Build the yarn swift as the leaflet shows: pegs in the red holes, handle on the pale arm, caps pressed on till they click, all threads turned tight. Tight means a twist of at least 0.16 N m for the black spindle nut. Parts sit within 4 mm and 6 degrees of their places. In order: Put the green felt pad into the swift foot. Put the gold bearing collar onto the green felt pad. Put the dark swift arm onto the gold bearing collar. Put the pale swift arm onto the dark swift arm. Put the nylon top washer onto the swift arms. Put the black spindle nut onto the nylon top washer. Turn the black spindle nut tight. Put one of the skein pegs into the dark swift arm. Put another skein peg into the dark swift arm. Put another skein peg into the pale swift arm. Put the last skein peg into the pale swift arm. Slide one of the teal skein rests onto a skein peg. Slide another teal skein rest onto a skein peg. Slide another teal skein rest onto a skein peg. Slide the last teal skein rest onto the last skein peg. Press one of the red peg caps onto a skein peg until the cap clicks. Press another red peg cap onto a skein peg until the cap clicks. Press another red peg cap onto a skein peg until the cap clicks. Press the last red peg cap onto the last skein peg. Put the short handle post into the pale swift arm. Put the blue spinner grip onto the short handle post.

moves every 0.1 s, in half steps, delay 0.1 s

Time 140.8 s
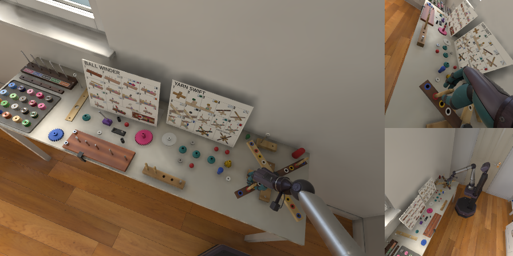C559 R591728309500600500431500573022t515527625i525564626m506564625r490542560l478541554e622639212

Ri500499500r500499503l501499503
Rr500500502l500500502
Rr500500502
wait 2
R499480497
R499458497t500501500i500499500m500499500
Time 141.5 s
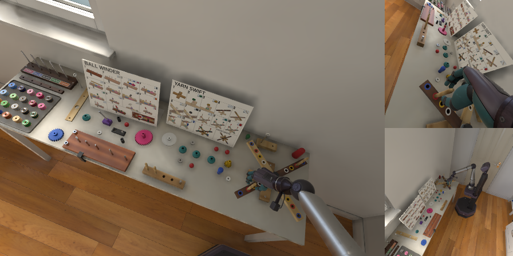C559 R591728309500600500431500573026t515526625i524567625m506568625r490541566l478539559e622639212

R493424500
R480406502500502500500t500502500
R441422509500506500500t500501500m500499500
R400456515500510500500
R369488521500512500500
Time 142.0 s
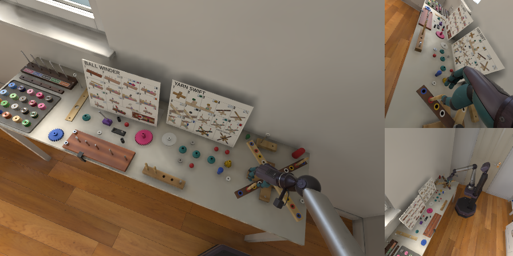C559 R588716310500600500432500574024t515528625i524566625m506567625r490541566l478539559e616636208

R357508522500514500500
R351514524502514501500
R351518524502514501500
R350518523502516501500
R350520523502516501500
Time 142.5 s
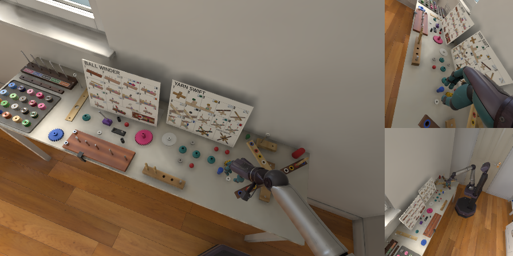C559 R561716315500600499439501579024t515528625i524566625m506566625r490541566l478539559e612637217

R349520524502516501500
R350520523502514501500
R350520523502514501500
R350520523502516501500
R351520524503516499500
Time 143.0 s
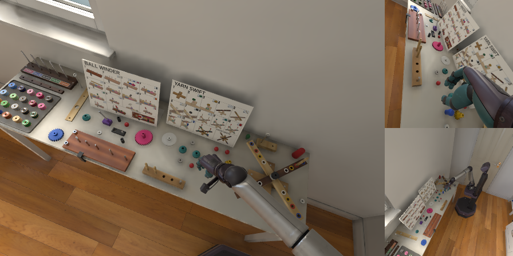C559 R531720320500600499448501585024t515528625i524566625m506566625r490541566l478539559e600641232

R351520524503516499500
R352520522503516499500
R351520521502514501500e390562556
R352522522502514501500e388572552
R361524523502514501500e389578546
